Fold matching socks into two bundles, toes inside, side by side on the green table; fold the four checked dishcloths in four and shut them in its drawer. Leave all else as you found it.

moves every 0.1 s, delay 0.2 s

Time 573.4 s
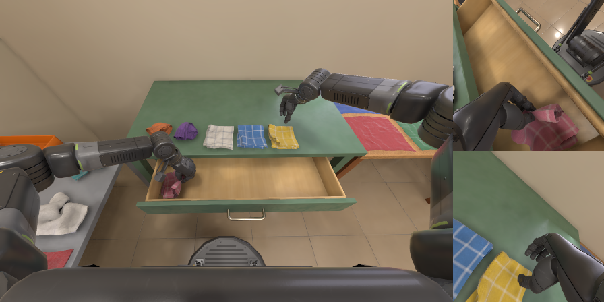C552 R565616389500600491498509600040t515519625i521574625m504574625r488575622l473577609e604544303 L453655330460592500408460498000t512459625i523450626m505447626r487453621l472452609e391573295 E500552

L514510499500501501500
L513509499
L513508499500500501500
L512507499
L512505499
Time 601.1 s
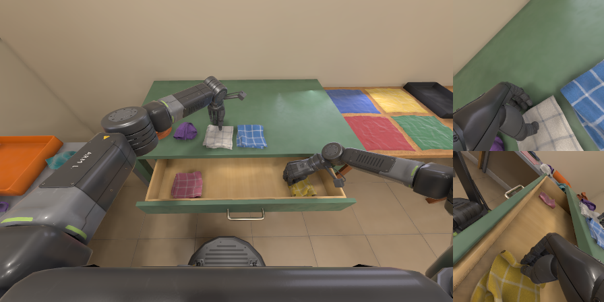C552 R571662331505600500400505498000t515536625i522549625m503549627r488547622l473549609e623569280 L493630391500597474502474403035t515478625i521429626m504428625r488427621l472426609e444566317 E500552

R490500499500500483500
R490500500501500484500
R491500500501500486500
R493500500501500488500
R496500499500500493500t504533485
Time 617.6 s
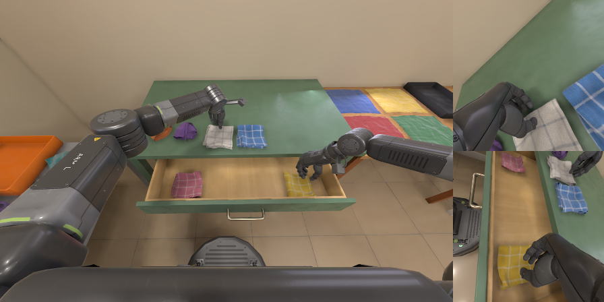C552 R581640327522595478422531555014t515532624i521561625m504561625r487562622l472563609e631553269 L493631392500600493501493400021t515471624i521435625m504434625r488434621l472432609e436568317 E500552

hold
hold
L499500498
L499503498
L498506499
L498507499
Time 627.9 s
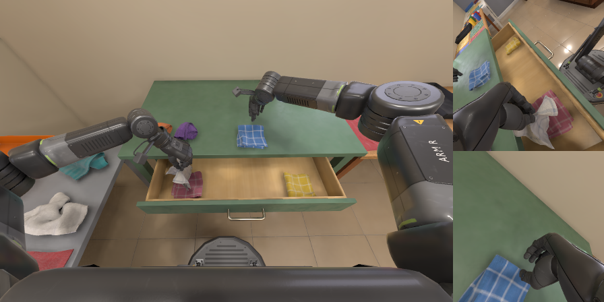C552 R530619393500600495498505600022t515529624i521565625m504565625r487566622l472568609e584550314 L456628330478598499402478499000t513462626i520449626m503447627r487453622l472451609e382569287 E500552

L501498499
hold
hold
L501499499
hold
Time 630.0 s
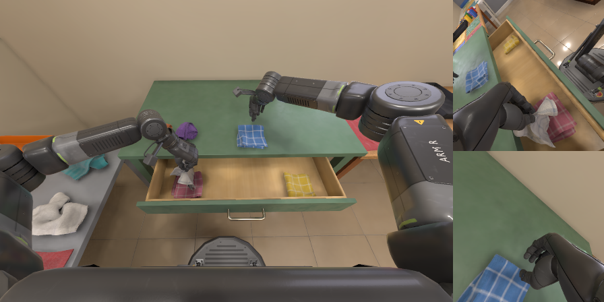C552 R530619393500600495498505600022t515529624i521565625m504565625r487566622l472568609e584550314 L462630330474597499403474498000t513462626i520449626m503447627r487453622l472451609e387570292 E500552

L518508499500501503500
L519510499500501503500
L519511499500500503500
L518512499501500503500
L518513500501500503500
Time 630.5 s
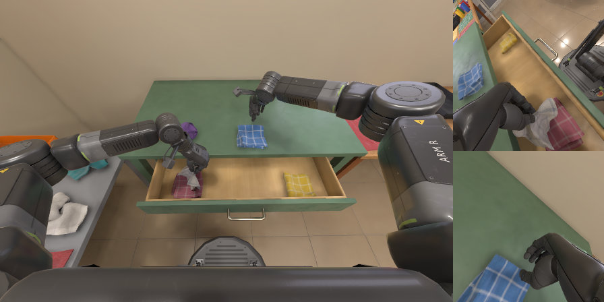C552 R530619393500600495498505600022t515529624i521565625m504565625r487566622l472568609e584550314 L471635330469595500405469499000t513462626i520449626m503447627r487453622l472451609e396573298 E500552

L518513500500500503500
L519514499500500502500
L519514499500500502500
L518514499500500502500
L517514499500500503500
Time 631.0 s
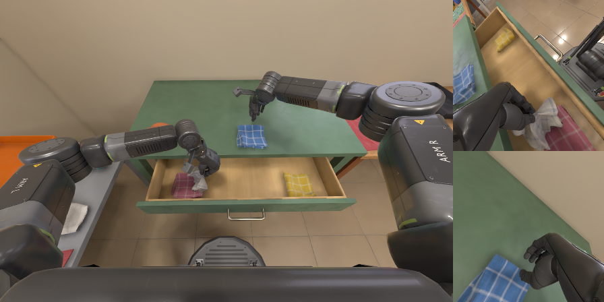C552 R530619392500600495498505600022t515529624i521565625m504565625r487566622l472568609e584550314 L481643330464593500407464499000t512462625i520449626m503447627r487453622l472451609e405578303 E500552

L517515499
L517515499501500502500
L517515499501500502500e520506506
L517514499500500502500
L516513499
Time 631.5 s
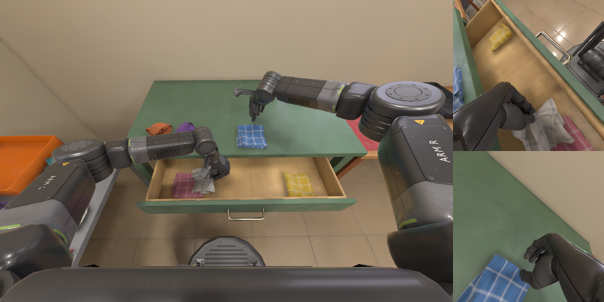C552 R530619392500600495498505600022t515529624i521565625m504565625r487566622l472568609e584550314 L488650330460592500408460499000t512462625i520449626m503447627r487453622l472451609e415582307 E500552

L515512499500500501500
L515512500
L515511499
L514510499501500501500
L514508500
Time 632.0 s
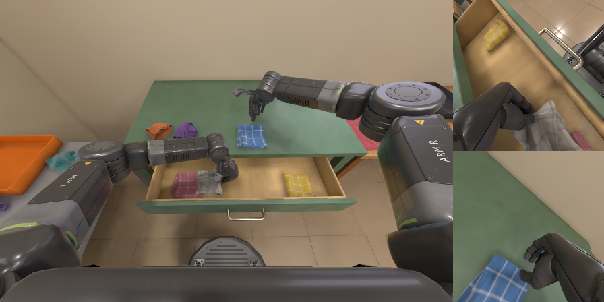C552 R530619392500600495498505600022t515529624i521565625m504565625r487566622l472568609e584550314 L497657331458591499409458499000t512462626i520449626m503447627r487453622l472451609e425586308 E500552

L514507500500500500500
L513507499
L511505498
L507502499
L502500499
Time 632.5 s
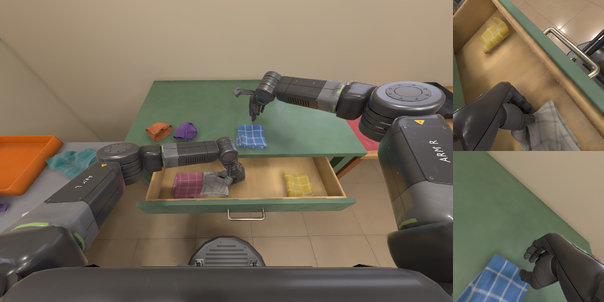C552 R530619392500600495498505600022t515529624i521565625m504565625r487566622l472568609e584550314 L504662331457590499410457499000t512462626i520449626m503447627r487453622l472451609e432588308 E500552

hold
hold
hold
hold
L498499500
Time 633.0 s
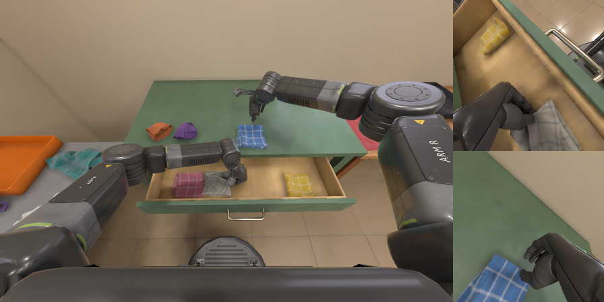C552 R530619392500600495498505600022t515529624i521565625m504565625r487566622l472568609e584550314 L505663330457590500410457499000t512462626i520449626m503447627r487453622l472451609e433588308 E500552

hold
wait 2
L502497499
L505496499
L508496499
L509497499
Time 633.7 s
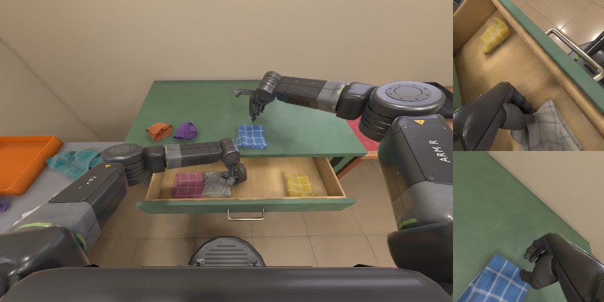C552 R530619392500600495498505600022t515529624i521565625m504565625r487566622l472568609e584550314 L505662331457590500410457499000t512462626i520449626m503447627r487453622l472451609e433588308 E500552

L510498499
L510500499
L509502499
L507502499
L504501499
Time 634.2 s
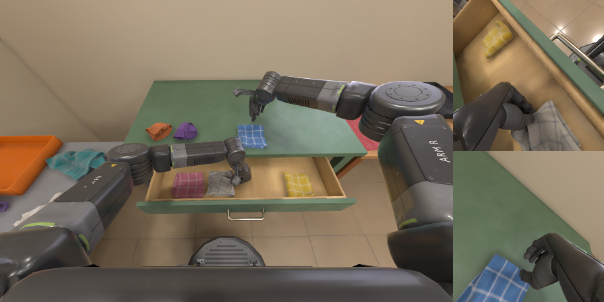C552 R530619392500600495498505600022t515529624i521565625m504565625r487566622l472568609e584550314 L510662331457590499410457499000t512462626i520449626m503447627r487453622l472451609e438589309 E500552

hold
hold
hold
L501499499t506468486i499516493m501510494r500498500l500498500
L503499499500500499500t504485494i501502499m501500497r500493500l498492501
L505499499t502504498i499490500m501492498r499483500l499484500
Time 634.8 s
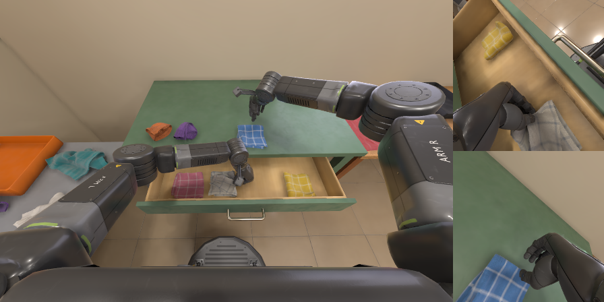C552 R530619392500600495498505600022t515529624i521565625m504565625r487566622l472568609e584550314 L512663331457590500410457499000t513462626i522449626m503447627r487453622l472451609e439589309 E500552

L506499500t501512499i498486500m501491498r500486500l500484500
L508499500t501514500i498485499m500488500r501492499l501489499
L509498499t500509500i499492499m500492500r501494500l501494499
L510497499t500503500m500496500
L510497499
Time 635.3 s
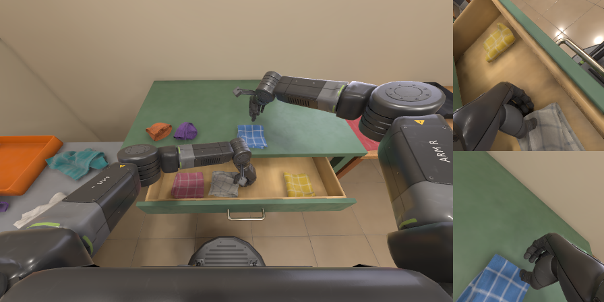C552 R530619392500600495498505600022t515529624i521565625m504565625r487566622l472568609e584550314 L516662331458591499409458499025t515473624i521433625m504433625r488435621l472432609e443589309 E500552

L510497499e510496502
L508496499t500499500
L508495500
L508495500
L507495500
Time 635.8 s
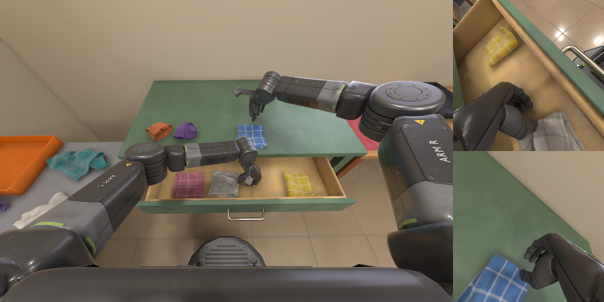C552 R530619392500600495498505600022t515529624i521565625m504565625r487566622l472568609e584550314 L520661331458591499409458499025t515473624i521433625m504433625r488433622l472431609e447588309 E500552

L505495499
hold
hold
hold
L500490499500499498500t500507500i500494500m500494500r500493500l500493500
L501480499500499497500t500510500i500491500m500491500r500490500l500491500
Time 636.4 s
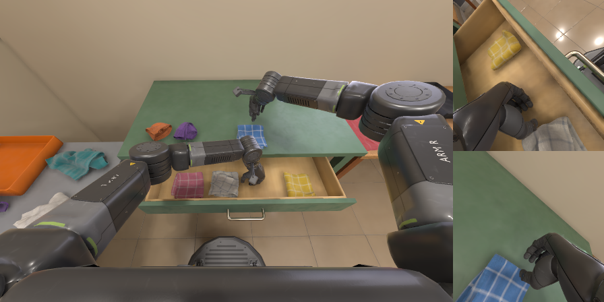C552 R530618392500600495498505600022t515529624i521565625m504565625r487566622l472568609e583550314 L523660331458591499409458499024t515473624i521433625m504433625r488433622l472431609e449587309 E500552

L501476500500498496500l500492500
L500478499500497497500
L498481499500495497500
L496484499500493497500
L492486500500490497500
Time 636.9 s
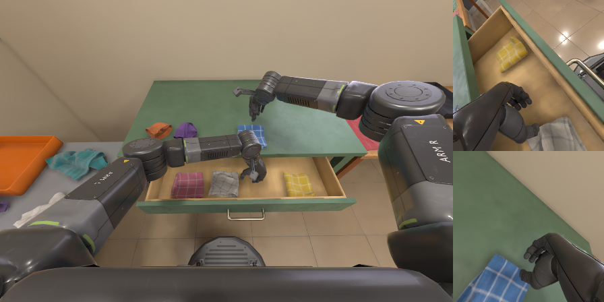C552 R530618392500600495498505600022t515529624i521565625m504565625r487566622l472568609e584550314 L524651331463593498407463495043t515482624i521424625m504424625r488423622l472422609e445585311 E500552

L488486500500488497500
L485486499500486497500
L483487498499485497500
L480489498499483497500e474497498
L477490498499481497500
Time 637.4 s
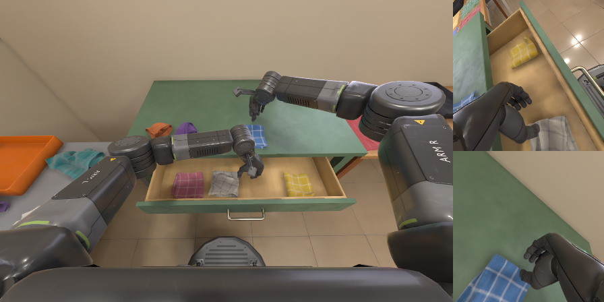C552 R530618392500600495498505600022t515529624i521565625m504565625r487566622l472568609e584550314 L519644331469595491408468477043t515482624i521424625m504424625r488423622l472421609e435584311 E500552

L476491498500480497500
L477493498500480498500
L477495498499481498500
L478497498499482498500
L479498498500482498500
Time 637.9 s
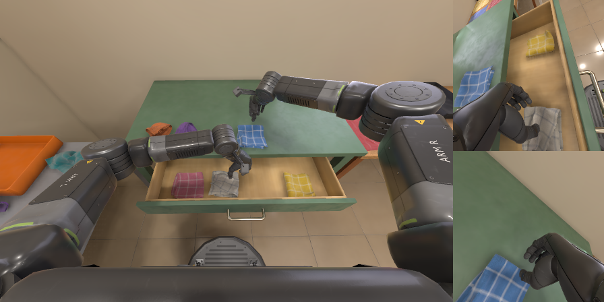C552 R530618392500600495498505600022t515529624i521565625m504565625r487566622l472568609e584550314 L507640330479596481421472445043t515482624i521424625m504424625r488423622l472421609e421584308 E500552

L479499497500482498500
L480499497500483498500
L480500497501484498500
L481500497501484499500
L481500497501484499500
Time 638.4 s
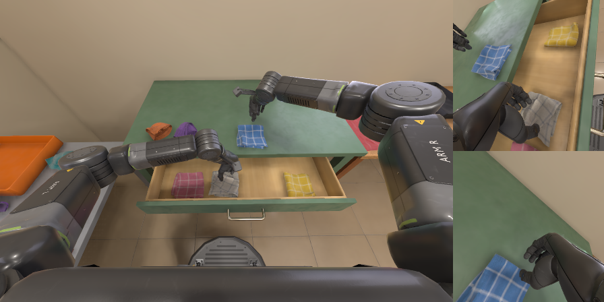C552 R530618392500600495498505600022t515529624i521565625m504565625r487566622l472568609e584550314 L498640329489596476438475426043t515482624i521424625m504424625r488423622l472421609e410586302 E500552

L481500497501485499500
L481502496501486499500e484501490
L483502496501486499500
L483502497501486499500
L484502497501487499500
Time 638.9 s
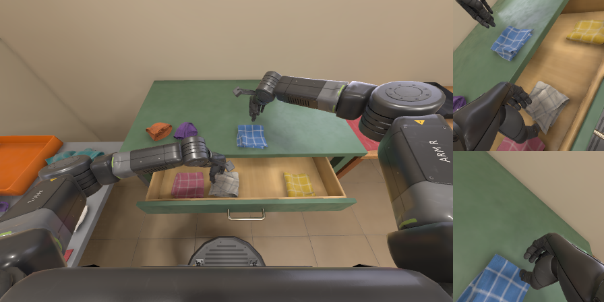C552 R530618392500600495498505600022t515529624i521565625m504565625r487566622l472568609e584550314 L489640328498597476460477411043t515482624i521424625m504424625r488423622l472421609e402587296 E500552

L485503497501489499500
L486503497501490500500
L488502497501491500500
L493501497500494500500
hold
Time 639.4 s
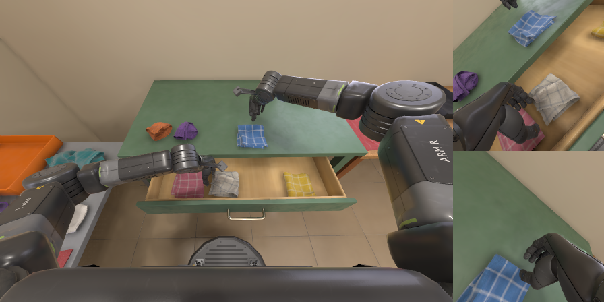C552 R530618393500600495498505600022t515529624i521565625m504565625r487566622l472568609e584550314 L482642327504598478479479404043t515482624i521424625m504424625r488423622l472421609e397589291 E500552

hold
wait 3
L501500499
hold
hold
hold
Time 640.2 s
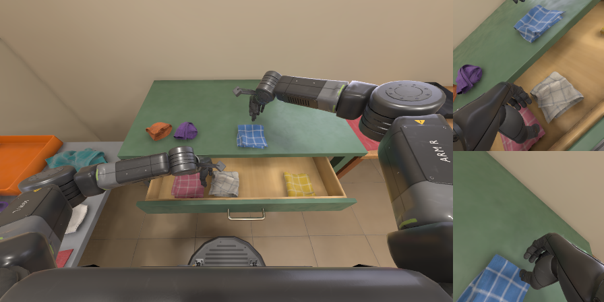C552 R530618392500600495498505600022t515529624i521565625m504565625r487566622l472568609e584550314 L481643326505597478483479404043t515482624i521424625m504424625r488423622l472421609e397590291 E500552

L501499500500503501500t500495500i500504500m500505500r500506500l500507500
L501499500500507501500t500489500i500510500m500510500r500511500l500512500
L502499500501509502500t500488500i500511500m500511500r500512500l500512500
L502500500501510502500t500499500i500502500m500501500r500504500l500503500
L502501500501511502500t501493499i500502500m500501500r500504500l500503500
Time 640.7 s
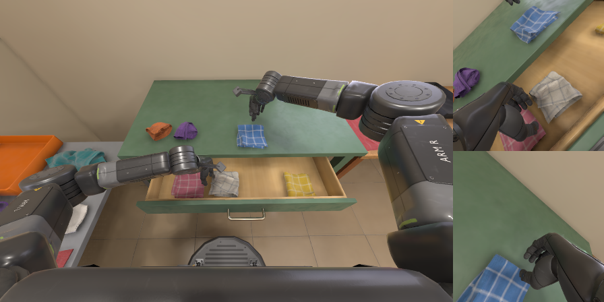C552 R530618393500600495498505600022t515529624i521565625m504565625r487566622l472568609e584550314 L481643326501598478476479405025t515473624i521433625m504433625r488433622l472432609e397589292 E500552

L501501500501511502500t500500501m500502500
L502501500501511502500t500497500i500504500m500504500
L502501500501512502500t500498500i500504500m500504500
L502501500501513502500t501489497i500504499m500502499e501492505
L502501501501513502500t500499500i500501500m500501500
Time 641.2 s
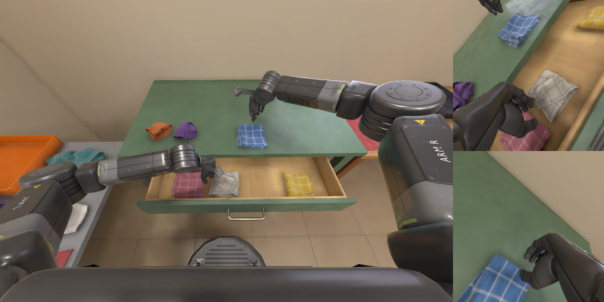C552 R530618392500600495498505600022t515529624i521565625m504565625r487566622l472568609e584550314 L481644327493598480456479413017t515469624i521437625m504437625r488437622l472435609e398587293 E500552

L502501501501514503500t500496499i500502500m500501500
L503502500501514503500t500491497i500506499m500503500
L502503500501515502500t500501500i500499500m500499500
L502503501501515502500t499506502m500499501
L502503501501515502500i500496501
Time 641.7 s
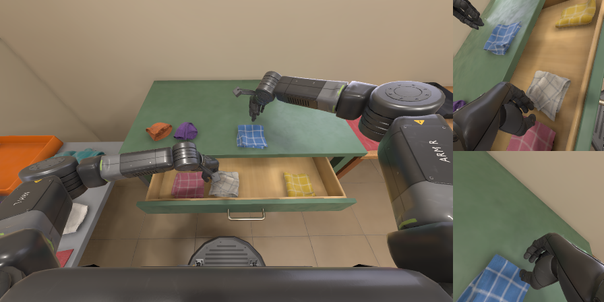C552 R530619393500600495498505600022t515529624i521565625m504565625r487566622l472568609e584550314 L482646328485598484438478424005t516460622i521441624m504439625r488437622l472435609e398584295 E500552

L502503501502515502500
L502503500502515503500
L502503501502515503500
L502503501501515502500
L502503501501515502500
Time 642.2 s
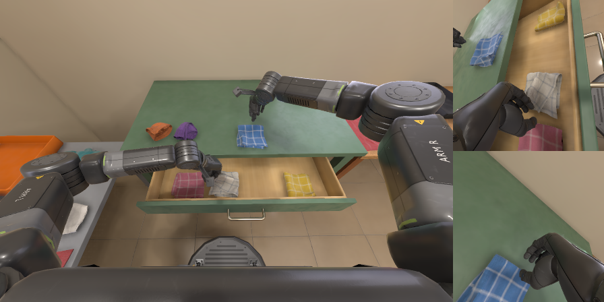C552 R530618393500600495498505600022t515529624i521565625m504565625r487566622l472568609e584550314 L483648329476597493420476445016t515468624i521437625m504437626r488437622l472435609e400583297 E500552

L502503501502516502500
L502504501503517502500
L502504501503519502500
L503504501504519501500
L502504502504519501500e503494505
